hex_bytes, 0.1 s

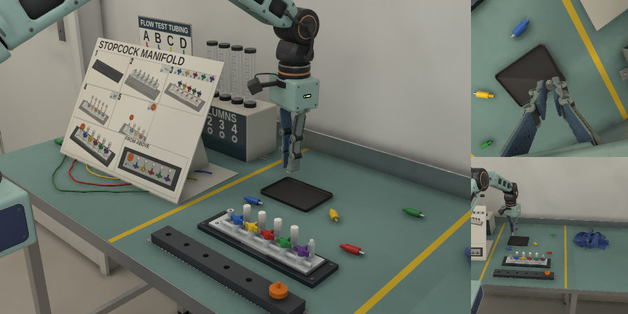R 112 456 1031, 0 100 0, -47 0 88, 12. Base. Camera 520, 0 40 92, 100 1 0

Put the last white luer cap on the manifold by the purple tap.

86B74F7B68078045DAFFA800800800
